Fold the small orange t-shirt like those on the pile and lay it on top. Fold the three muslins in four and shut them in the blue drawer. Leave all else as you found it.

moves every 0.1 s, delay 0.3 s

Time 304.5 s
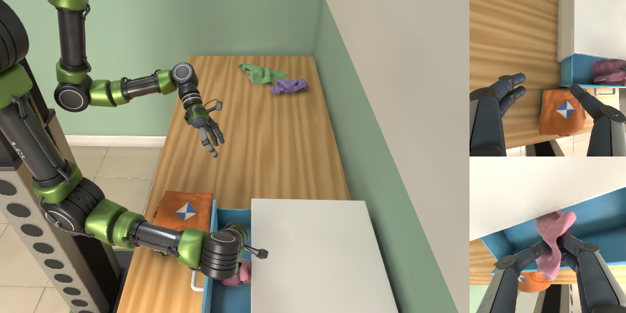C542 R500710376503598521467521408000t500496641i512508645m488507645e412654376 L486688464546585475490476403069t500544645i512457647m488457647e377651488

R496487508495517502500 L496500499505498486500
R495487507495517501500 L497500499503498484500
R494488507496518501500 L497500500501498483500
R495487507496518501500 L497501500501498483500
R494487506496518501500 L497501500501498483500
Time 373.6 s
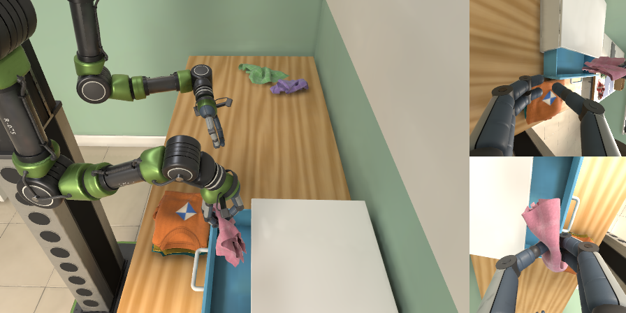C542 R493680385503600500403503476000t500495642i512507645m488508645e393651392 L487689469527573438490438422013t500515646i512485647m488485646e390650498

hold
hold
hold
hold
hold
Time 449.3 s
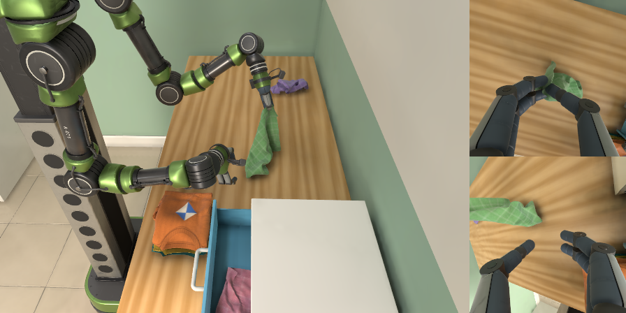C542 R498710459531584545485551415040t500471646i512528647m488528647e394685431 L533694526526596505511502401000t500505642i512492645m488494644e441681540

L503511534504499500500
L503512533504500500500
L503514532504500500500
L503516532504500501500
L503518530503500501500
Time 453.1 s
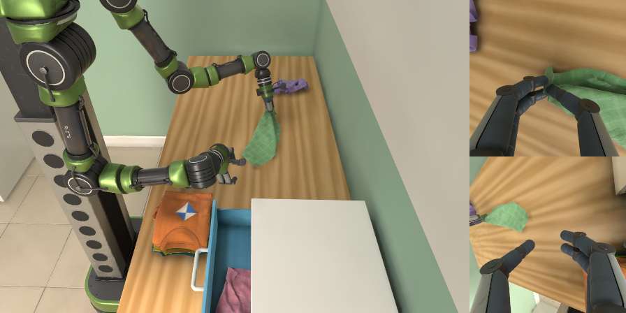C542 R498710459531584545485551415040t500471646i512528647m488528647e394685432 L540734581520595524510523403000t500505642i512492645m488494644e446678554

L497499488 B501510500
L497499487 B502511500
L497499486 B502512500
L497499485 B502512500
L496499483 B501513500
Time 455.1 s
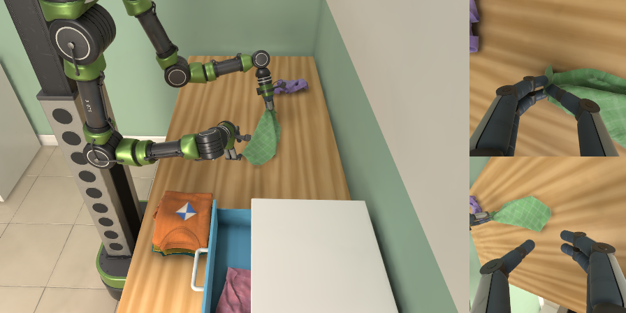C542 R503710487531584545485551415040t500471646i512528647m488528647e398685460 L541734583520595524510522403000t500505642i512492645m488494644e442682573

L497500486 B501511500
L497499488 B501509500
L498499490 B501508500
L498499491 B501506500
L498499492 B501505500
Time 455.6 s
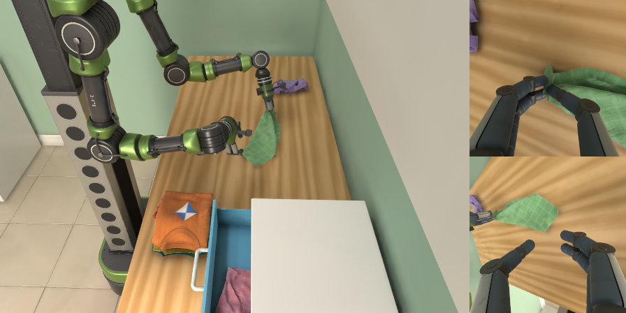C542 R504710494531584545485551415040t500471646i512528647m488528647e399685466 L541734582520595524510522403000t500505642i512492645m488494644e442683578

B501503500
L499499496
L499499498
hold
hold
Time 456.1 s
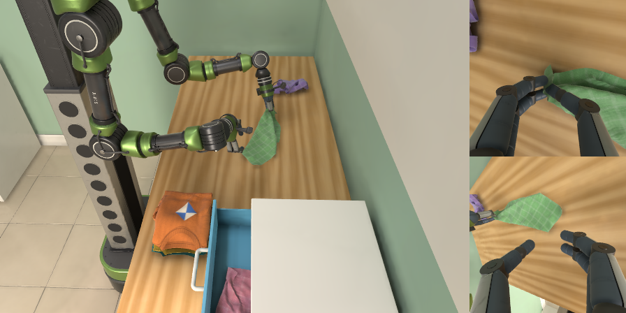C542 R505710497531584545485551415040t500471646i512528647m488528647e400685469 L541734582520595524510522403000t500505642i512492645m488494644e441683580

hold
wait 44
R502500503499500500500
R505501508498499501500
R512502515495499502500 L499499500499500500500
R519504523493498503500 L499499500498500500500
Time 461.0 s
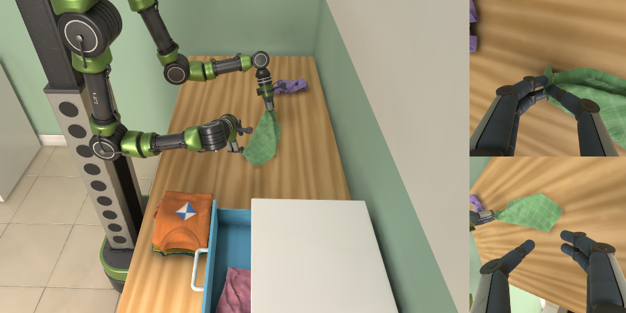C542 R505710497531584545485551415040t500471646i512528647m488528647e400685469 L541734582520595524510522403000t500505642i512492645m488494644e441683580

R525506530490498504500
R530507535489498505500 L500499501498500500500
R532508538488498506500 L500499501497500500500
R533509539488497506500 L499499501497500500500
R533509539488497505500 L499500501497500500500
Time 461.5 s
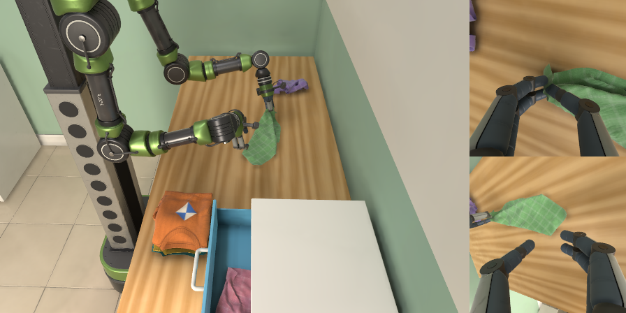C542 R509712502528587540485545412040t500471646i512528647m488528647e408686468 L541734582520595522510521403000t500505642i512492645m488494644e442683580

R533510538488497505500 L499500500497500500500
R533510537489498505500 L499499500497500500500
R534511536491499504500 L499499500497500500500
R535511536492500503500
R535511535493500503500 L499499500498500500500
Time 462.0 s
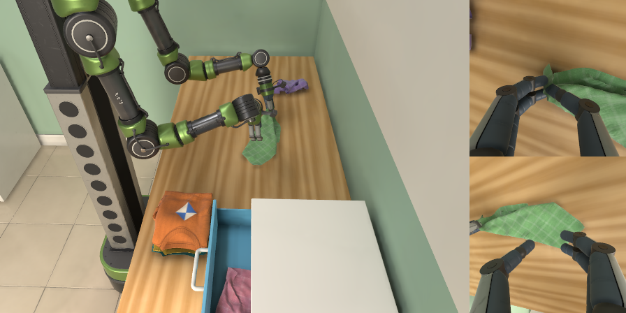C542 R525717519518596523485526405040t500471646i512528647m488528647e429685471 L541734582520596518510517402000t500505642i512492645m488494644e442683580

R534512535493500503500 L499499500497500500500
R534514534492500503500 L499499500497500500500
R532519534492500503500 L499499500497500500500
R529523532492500504500 L499499500497500500500
R522527527493500504500 L499499500497500500500
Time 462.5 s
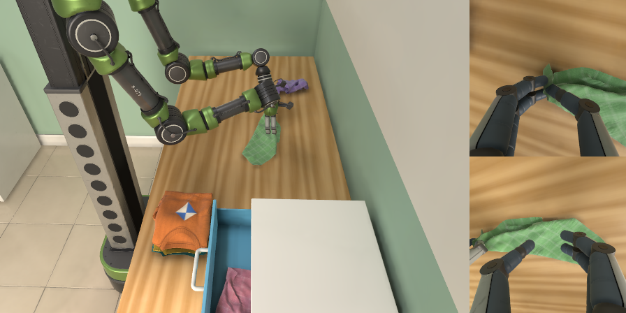C542 R539722534511599511485513402040t500471646i512528647m488528647e449678481 L541734582520597515510513401000t500505642i512492645m488494644e442683581

R516528521495500504500
R509524513496500503500 L499499499498500500500
R504517507498500502500
R501509503499500501500
hold
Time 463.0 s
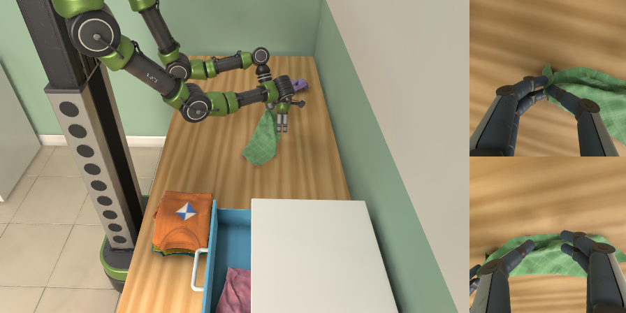C542 R551732546505600500484501401040t500471646i512528647m488528647e467664493 L541734582520597511510509401000t500505642i512492645m488494644e442683582

hold
R499499499
hold
hold
hold
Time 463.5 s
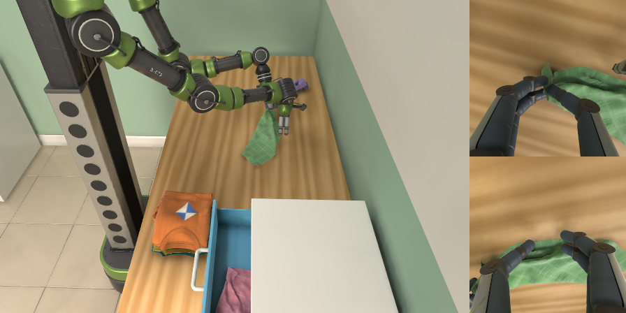C542 R552737548503600498484498401040t500471646i512528647m488528647e472659496 L541734582520598509510508401000t500505642i512492645m488494644e442683582

R499499499
hold
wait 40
R497505500500500502500
R494511501500499503500
R493515501
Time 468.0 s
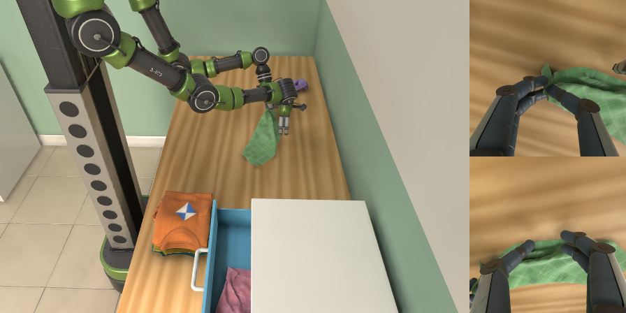C542 R552737548503600498484498401040t500471646i512528647m488528647e472659496 L541734582520598509510508401000t500505642i512492645m488494644e442683582

R492515501
R494511500
R494507500
R492504500
R490502500
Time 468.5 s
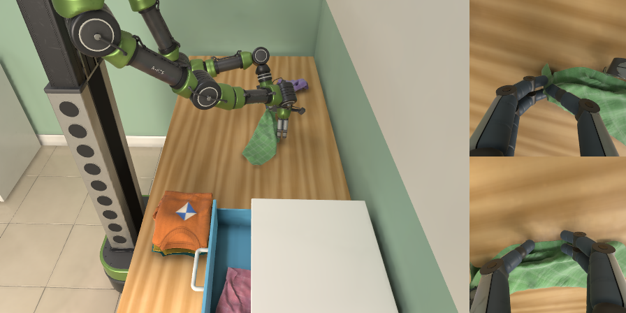C542 R551742549500600498485498401040t500471646i512528647m488528647e474657497 L541734582520598509510508401000t500505642i512492645m488494644e442683582

R488500500
R488499500
R489499500
R491499500
hold
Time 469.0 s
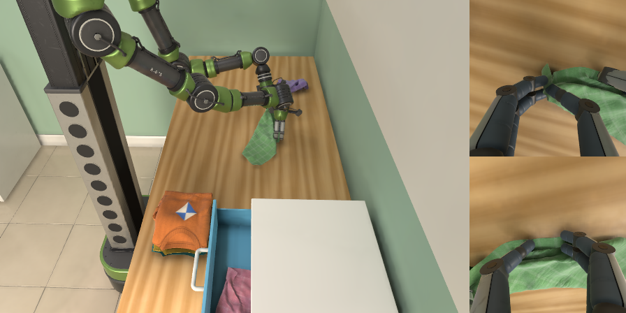C542 R547744549500600498485498401040t500471646i512528647m488528647e472659497 L541734582520598509510508401000t500505642i512492645m488494644e442683582

hold
hold
hold
hold
hold
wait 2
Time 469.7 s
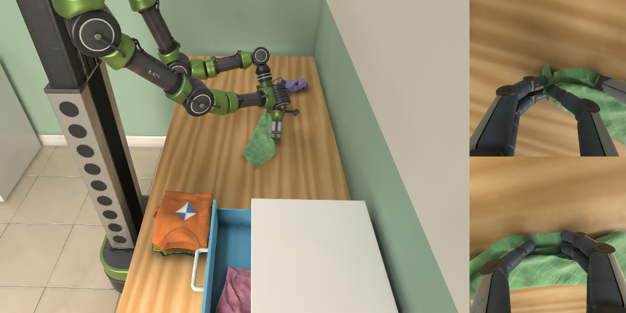C542 R545744549500600498485498401040t500471646i512528647m488528647e468662496 L541734582520598509510508401000t500505642i512492645m488494644e442683582

hold
hold
hold
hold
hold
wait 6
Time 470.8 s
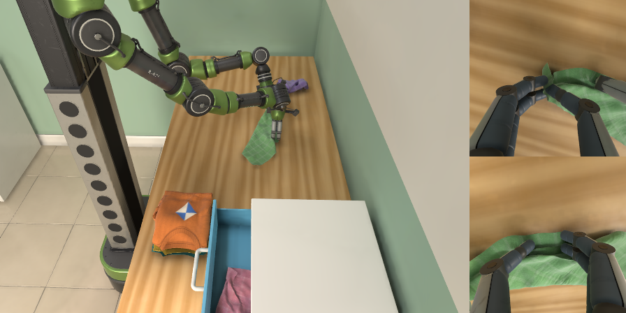C542 R545744549500600498485498401040t500471646i512528647m488528647e468662496 L541734582520598509510508401000t500505642i512492645m488494644e442683582

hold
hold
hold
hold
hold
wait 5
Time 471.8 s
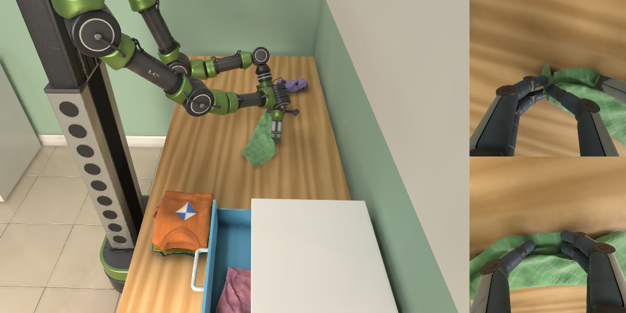C542 R545744549500600498485498401040t500471646i512528647m488528647e468662496 L541734582520598509510508401000t500505642i512492645m488494644e442683582

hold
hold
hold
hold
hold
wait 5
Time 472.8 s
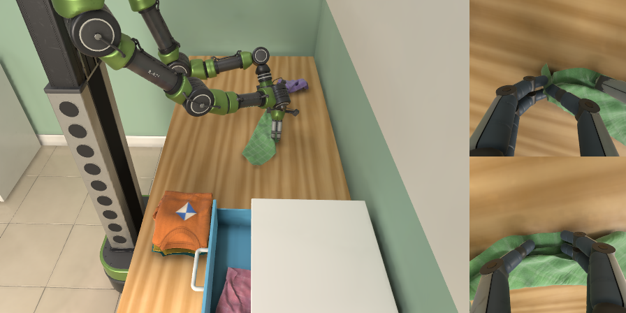C542 R545744549500600498485498401040t500471646i512528647m488528647e468662496 L541734582520598509510508401000t500505642i512492645m488494644e442683582

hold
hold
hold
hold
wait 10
R499501499
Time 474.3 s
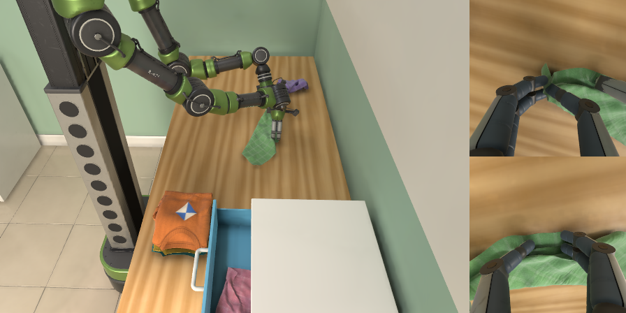C542 R545744549500600498485498401040t500471646i512528647m488528647e468662496 L541734582520598509510508401000t500505642i512492645m488494644e442683582

R500503499
hold
Ri500499500
Rt500505499i500495499m500496499
R499502499t500510497i500491498m500492498
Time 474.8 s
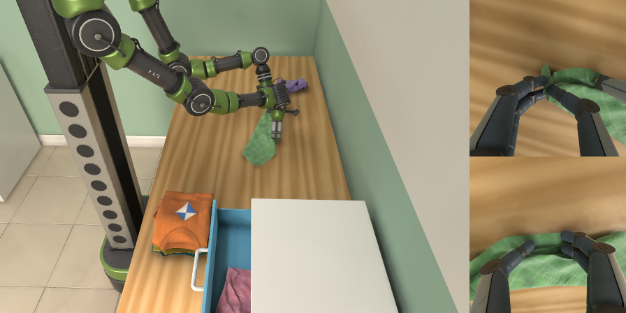C542 R545744550500600498485498401039t500471645i512528647m488528647e469662496 L541734582520598509510508401000t500505642i512492645m488494644e442682582

R499502500t500518494i500486496m500486496
R499501501t500521492i500483494m500482495 L499499500
R499500501499500500500t500517494i500486496m500485496
R499499501t500511497i500489498m500489498
R499498501t500505500
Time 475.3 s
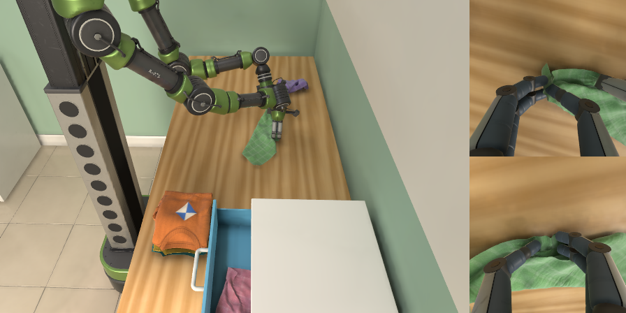C542 R545745550500600498485498401017t500484641i512518644m488519644e469661496 L541734582520598509510508401000t500505642i512492645m488494644e442682582

R499499501t500503501m500496500
R499499501t500502501i500496500m500497501
R499499501499500500500t500504500i500494499m500496500
R499499501t500508497i500490497m500492498
R499500501t500510495i500488495m500490496
